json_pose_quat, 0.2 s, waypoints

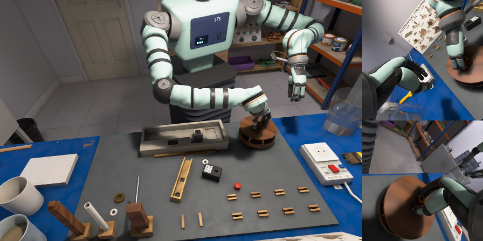R 465 24 93, 1 -1 -100, -17 99 -1, 31, tips 12 18 105, 17 63 105, 3 60 105. L 481 142 197, 5 -2 -100, -92 39 -6, 16, tips 13 -25 105, 18 -54 106, 3 -54 105. Base. Camera 887 -469 650, -71 27 -66, 41 91 -7
{"right": {"position": [0.465, 0.024, 0.093], "rotation": [0.004, -0.086, 0.996, -0.004], "gripper": 0.031, "thumb": [0.012, 0.018, 0.105], "index": [0.017, 0.063, 0.105], "middle": [0.003, 0.060, 0.105]}, "left": {"position": [0.481, 0.142, 0.197], "rotation": [0.014, -0.552, 0.833, -0.024], "gripper": 0.016, "thumb": [0.013, -0.025, 0.105], "index": [0.018, -0.054, 0.106], "middle": [0.003, -0.054, 0.105]}, "base": [0.000, 0.000, 0.000]}

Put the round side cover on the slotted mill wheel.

{"right": {"position": [0.466, 0.023, 0.099], "gripper": 0.033, "index": [0.017, 0.064, 0.105], "middle": [0.003, 0.061, 0.105]}, "left": {"position": [0.481, 0.141, 0.197], "thumb": [0.013, -0.025, 0.104], "index": [0.018, -0.054, 0.105]}}
